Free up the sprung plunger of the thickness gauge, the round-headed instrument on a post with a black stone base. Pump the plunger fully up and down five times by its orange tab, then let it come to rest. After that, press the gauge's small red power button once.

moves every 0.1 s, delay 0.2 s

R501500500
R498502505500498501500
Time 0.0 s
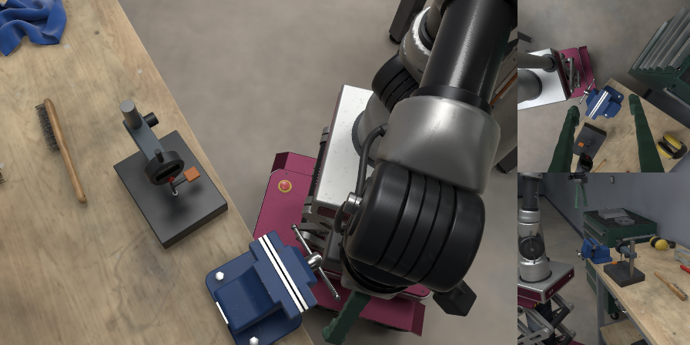C566 R525645277499600500472500404096e565572353

R493506513500496501496
R487511524499493502500
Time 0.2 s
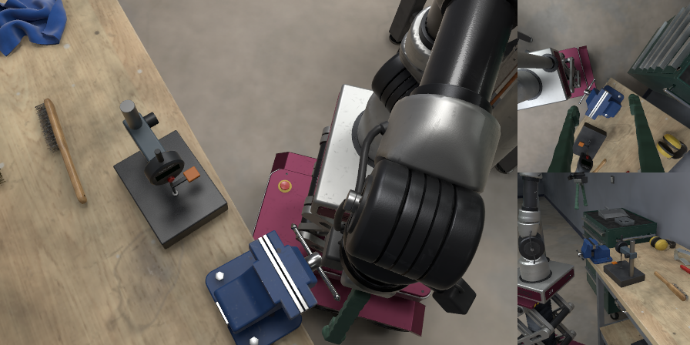C566 R524645278499600500473500404096e565572354

R481516535499489504492
R477518540500487505500
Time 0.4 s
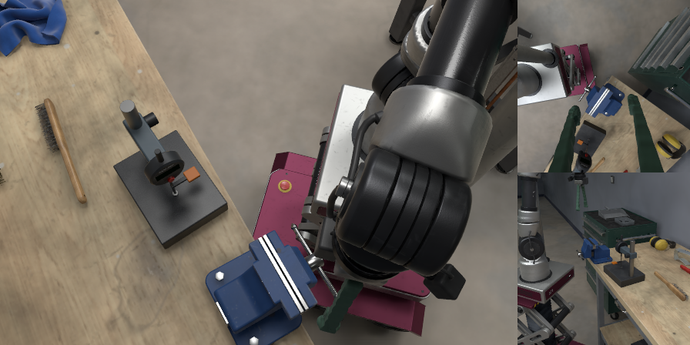C566 R520649285497600499480498402088e569572357

R476518541500487505493
R475519540500487504500
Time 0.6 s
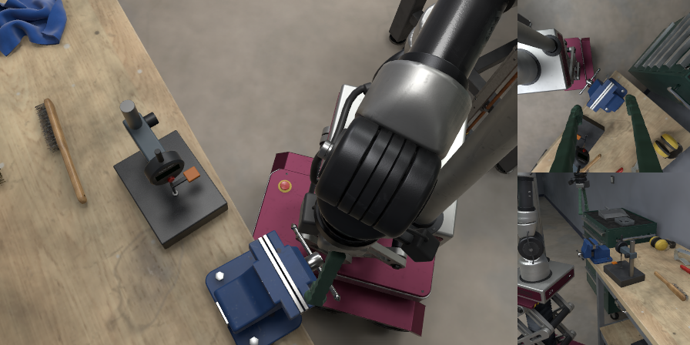C566 R517652293494600498488498401084e574571360

R476520540500487504492
R476520540500488505500
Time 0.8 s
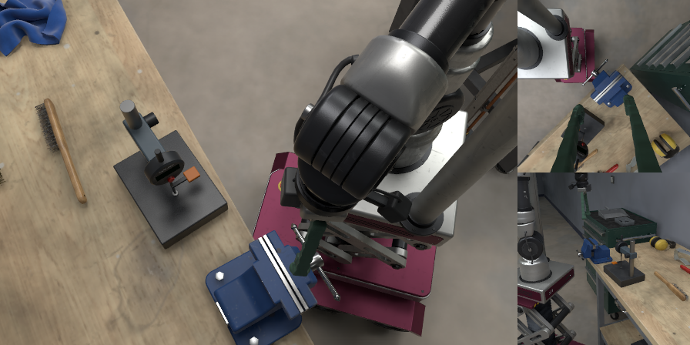C566 R510657304491600497500497400073e579571362

R476520540500487505493
R476521539500487505500
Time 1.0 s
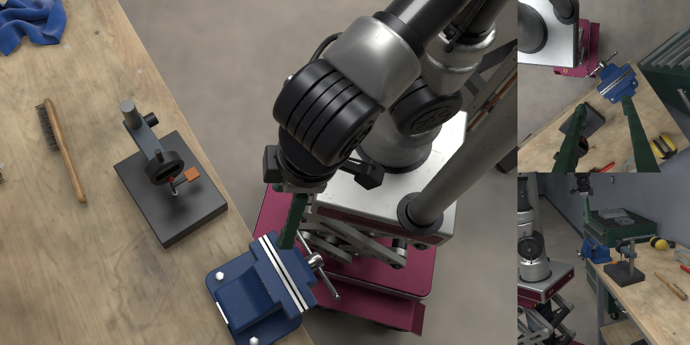C566 R504662313488599495510496401065e582571364

R475522537500487505493
R475523537500487505500
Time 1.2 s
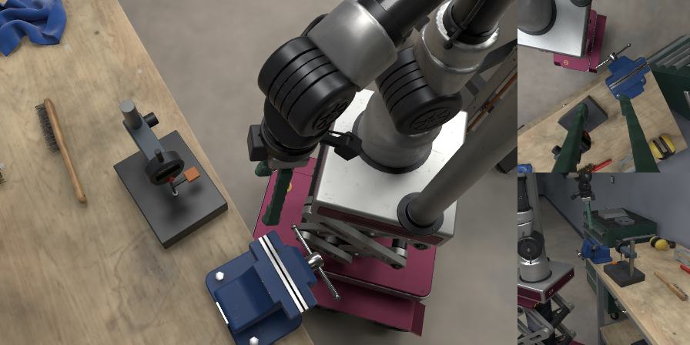C566 R500665319486599494517496402062e583571364

R475524536500487505495
R474526536500487505500
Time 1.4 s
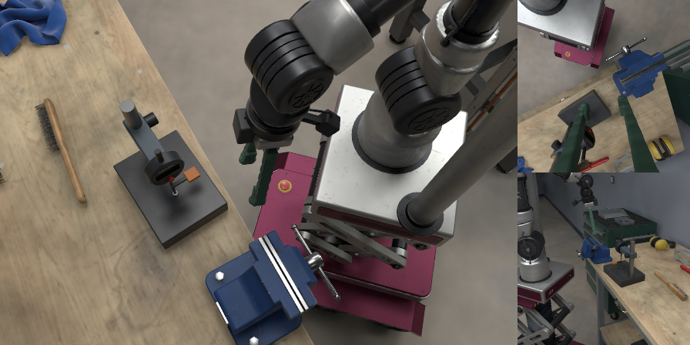C566 R495671328484598492527497404055e582571365

R474528533500488505500
R474531529500488505500
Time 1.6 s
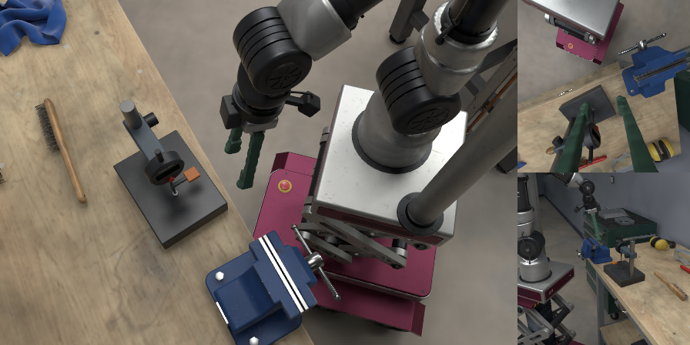C566 R489676336482598490536497407050e578571365

R473533524499487505500
R477532516500489504500
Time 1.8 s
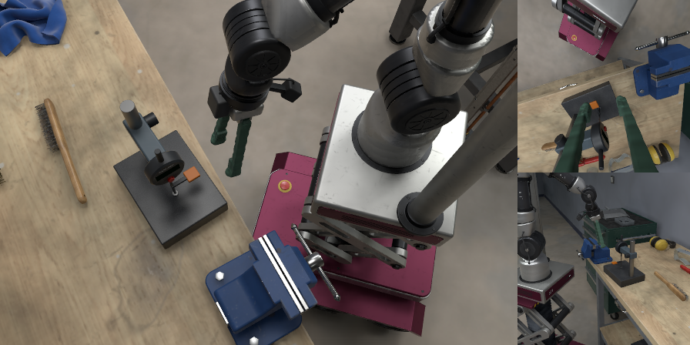C566 R482685344479597487547498412050e572571365

R484525505500492503500
R493515499500495502500
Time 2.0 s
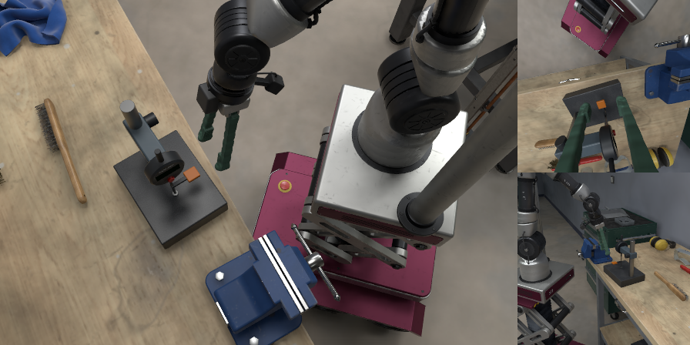C566 R478691347478597485552499415050e564572364

R499505498
R501500499
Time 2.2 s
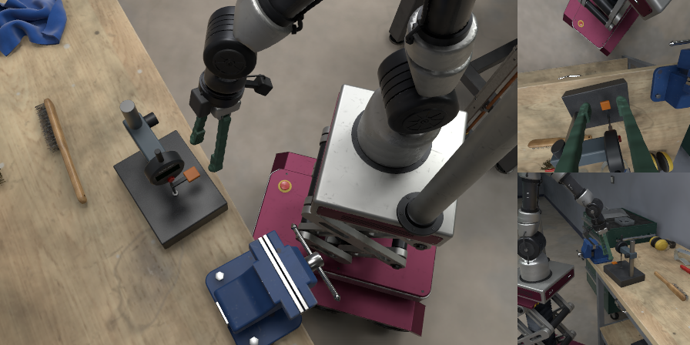C566 R475695347478596484556499417050e559572364

hold
hold
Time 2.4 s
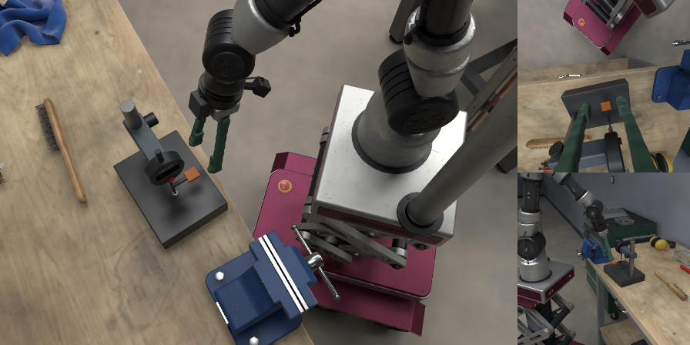C566 R475695347478596484556500417050e559572364

hold
hold
R502497497
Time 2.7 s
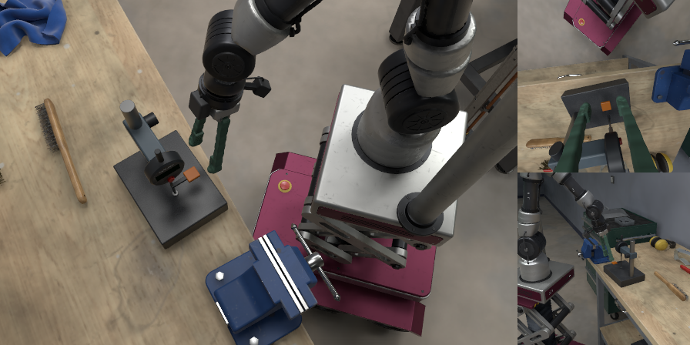C566 R475695347478596484556500417050e559572364

hold
hold
hold
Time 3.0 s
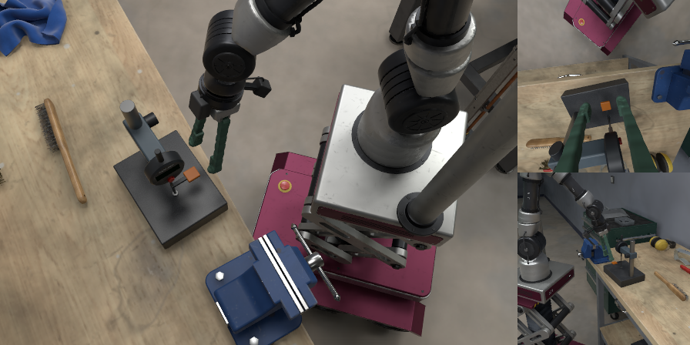C566 R475694347477596484556500417050e559572364

R497508495
R491518491500500501491
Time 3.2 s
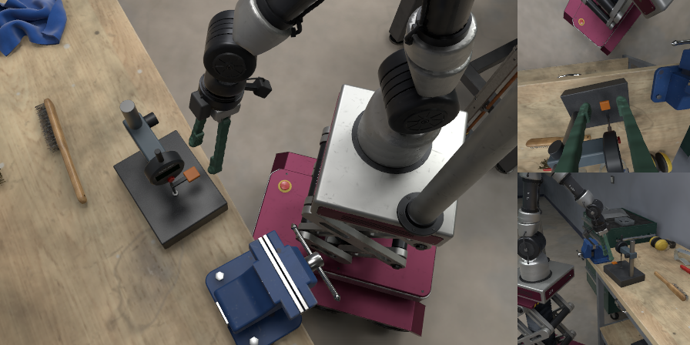C566 R475694347477596484556500417050e559572364

R486525488
R485526487500500500488
